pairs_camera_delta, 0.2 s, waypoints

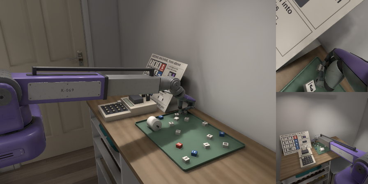R 264 118 1239, 9 95 28, 78 -24 58, 5, tips 17 30 105, 18 62 105, 6 36 86, -8 32 79, -18 33 71. Base. Camera 558, -4 -94 -34

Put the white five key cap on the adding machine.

position x=+0 y=+0 z=+0 grip=-5 thumb thumb_x=+1 thumb_y=+3 thumb_z=-2 index index_x=+1 index_y=-4 index_z=-2 middle middle_x=+0 middle_y=-2 middle_z=-4 ring ring_x=+0 ring_y=-1 ring_z=-4 little little_x=+1 little_y=-1 little_z=-4
